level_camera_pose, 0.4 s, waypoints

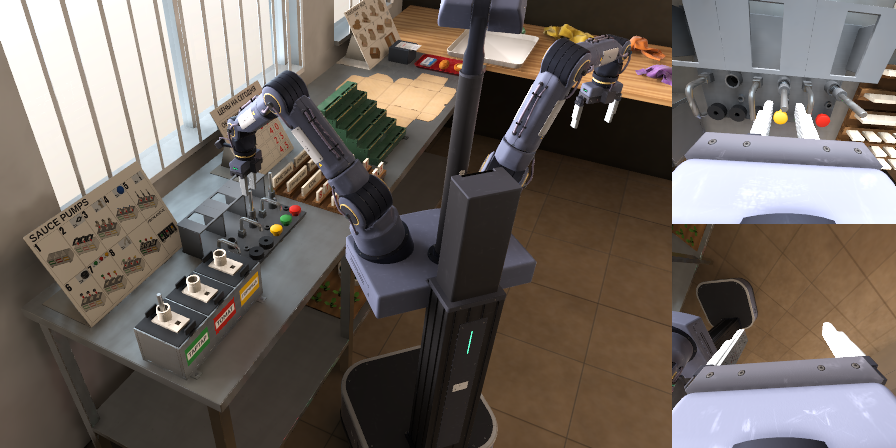R 774 855 1595, 0 100 0, 95 0 30, 110. L -274 1073 1548, 0 100 0, 46 0 89, 32. Base. Camera 1232, 0 62 79, 100 0 0
R693714649500600500595500530110 L431768637500600500546500589032 B500500500

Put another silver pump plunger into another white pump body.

L432775637500600500546500589032
